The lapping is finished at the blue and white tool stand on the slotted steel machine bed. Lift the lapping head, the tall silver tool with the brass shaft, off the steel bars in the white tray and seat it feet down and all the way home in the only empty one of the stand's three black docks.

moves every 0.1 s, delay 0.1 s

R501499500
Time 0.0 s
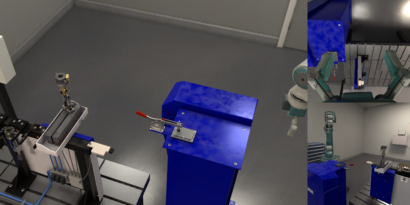C545 R599702426500600500474500403070

B504502500
B514507499
B528514497
B539520496
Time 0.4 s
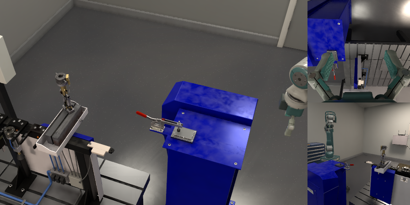C545 R595702426500600500474500403070

B547525496
B551526496
B549525495
B544521496
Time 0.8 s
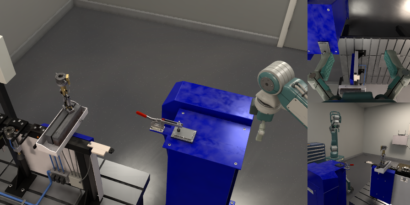C545 R572702420500600500473500404070

B535517497
B523511498
B510505499
B506500499
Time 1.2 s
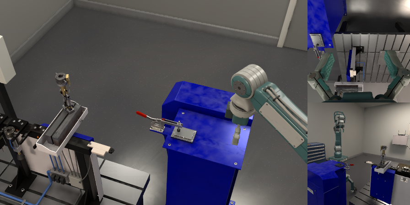C545 R558702418501600500472500404070

B511499499
R500499502 B522500498
B532502497
B541503496
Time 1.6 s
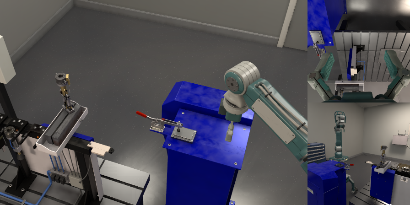C545 R552702421500600500471500404070

B548502495
B554501495
B559501495
B564501494
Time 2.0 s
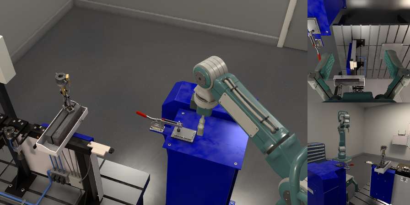C545 R532702427500600500470500405070

B566501493
B567502493
B567502494
B565501494
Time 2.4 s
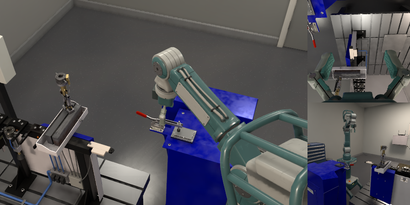C545 R504702437500600500468500405070

B562501494
B558501495
B553501495
B545501495
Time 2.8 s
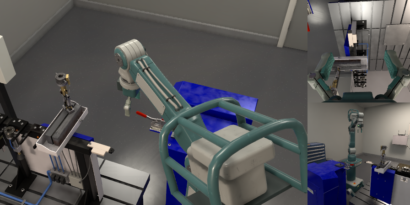C545 R479702446500600500466500406070

B538501496
B529501498
B520501498
B510500499
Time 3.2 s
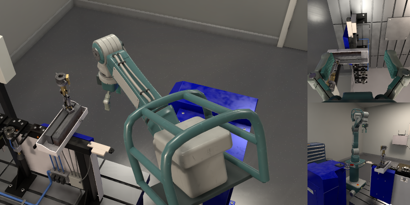C545 R465702451500600500465500406070

hold
hold
hold
hold
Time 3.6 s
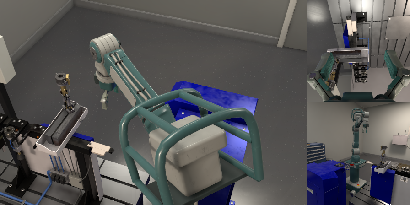C545 R464702452500600500465500406070

R498500503500502500500
R494501506501504501500
R488502511502507502500
R483504515503511502500
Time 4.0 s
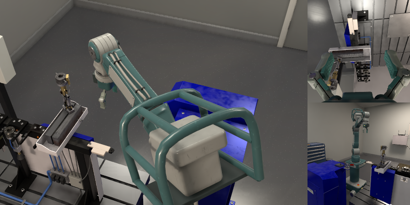C545 R462703453499600501461501408070

R478506520504514503500
R477506522504515503500
R475507523504516503500
R475507523504516504500
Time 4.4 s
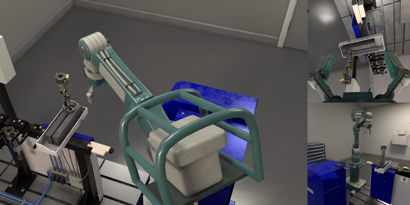C545 R452706462497600507442504418070

R475507523505516504500
R476507523505516504500
R475507523504516504500
R475506523505517503500
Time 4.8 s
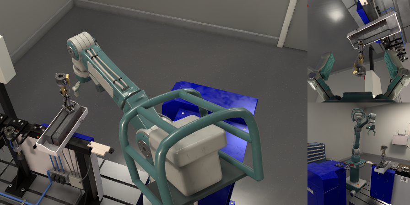C545 R441709473494599515424505436070

R476506523505516503500
R475507522505516504500
R475507522504516504500
R476506523504516504500
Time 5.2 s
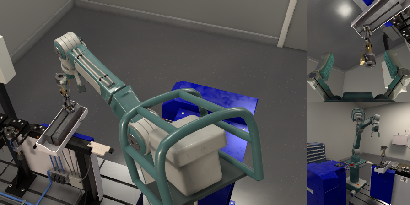C545 R429713483494597523410505457070

R476506523505516504500
R476506522505516503500
R478506520504514503500
R482505517503512503500
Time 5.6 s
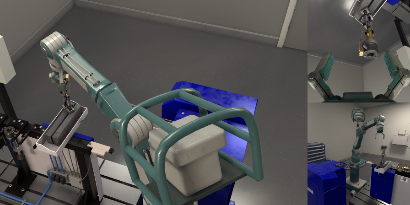C545 R418716493496595530402502481070

R488503511503509502500
R493501506502505501500
R498499503501502501500
hold
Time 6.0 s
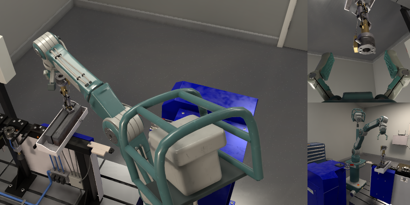C545 R412718498498594534400500492070

hold
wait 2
R501498499
R502497499
R502497499
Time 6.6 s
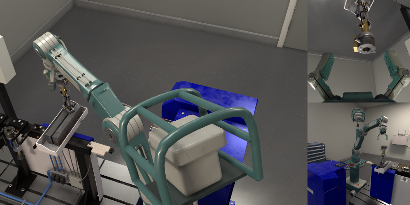C545 R412718498497594534400500493070

hold
hold
R500500502
R500503505
R498506510
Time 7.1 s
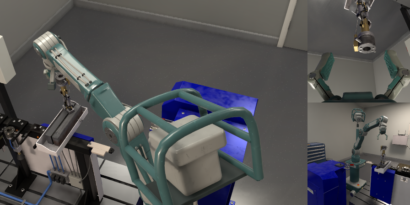C545 R413718498497594534400500493070

R497509514
R496512518
R495513520
R495513519
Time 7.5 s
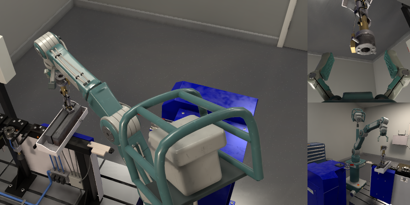C545 R411722504497594534400500493070

R496513517
R498510513
R499508509501500500497
R500505505
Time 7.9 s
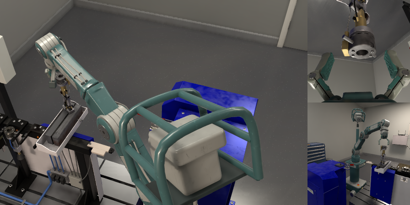C545 R409728512497594534400500493070

R501502502
hold
hold
R501498499500500500460
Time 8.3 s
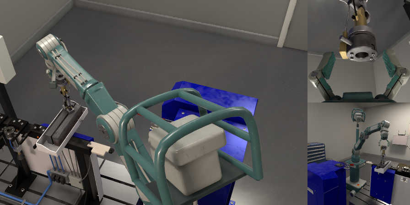C545 R408730514498594534400500493067

R501498499500500500460
R501499499500500500460
R501500500500500500490
R501499500500500500490
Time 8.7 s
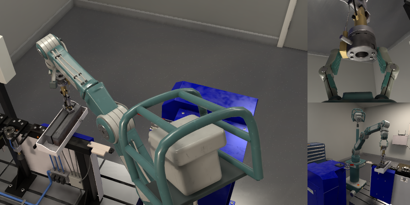C545 R408730513498594534400500493051

R501496500500500500490
R501491499
R501485499
R501482499
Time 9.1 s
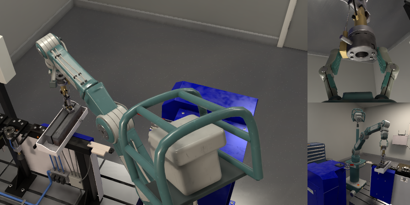C545 R408729514498594534400501493050

R501483498
R501486498
R501491499
hold
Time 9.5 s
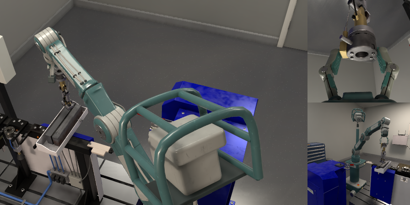C545 R408723514498594534400500493050

hold
hold
R498497494500498501500
R493497488500496501500
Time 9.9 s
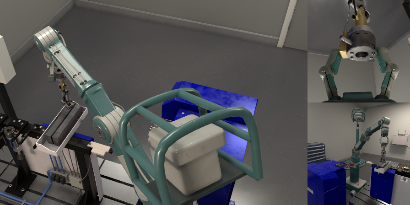C545 R408723514498594534400500493050

R485497480500493500500
R478498473500490500500
R473498466500487501500
R470498461500485501500
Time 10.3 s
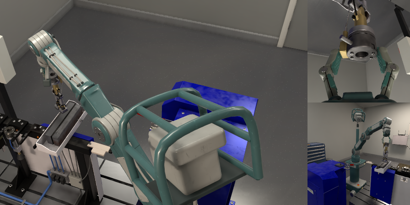C545 R402723506494594534402500482050

R468498459500485501500
R468498460500486501500
R468500461500486501500
R470504463500487501500
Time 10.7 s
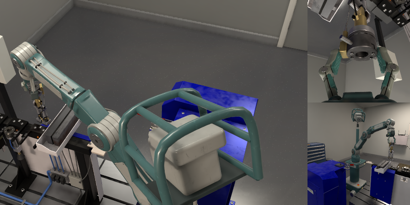C545 R387724489485594531408499461050

R471511464499490500500
R474517467499494500500
R478527473500497500500
R484533479
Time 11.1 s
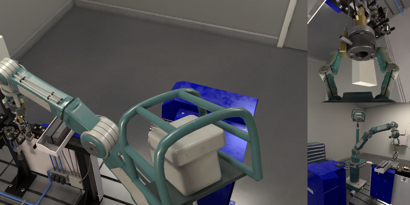C545 R374730474481594528415498447050

R490539486
R495542492
R498545496
R500545498
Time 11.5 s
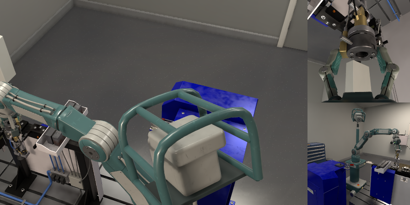C545 R368748467480594529415498447050

R502541499
R502535500
R502524500
R502513500
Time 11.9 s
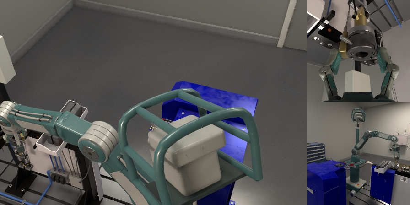C545 R368767466480594529416498447050

R501503500
R501499500
hold
hold
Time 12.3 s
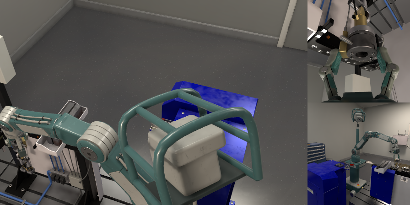C545 R368772466480594528415498447050

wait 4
R502500503
R504504507
R506508513501500500500
R508510519
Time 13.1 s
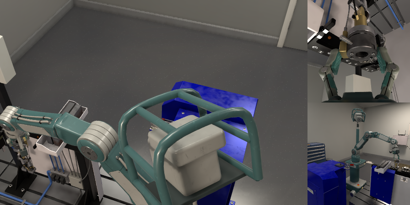C545 R369774468480594529415499447050

R509511524501501500500
R511510526
R510507522
R508504518
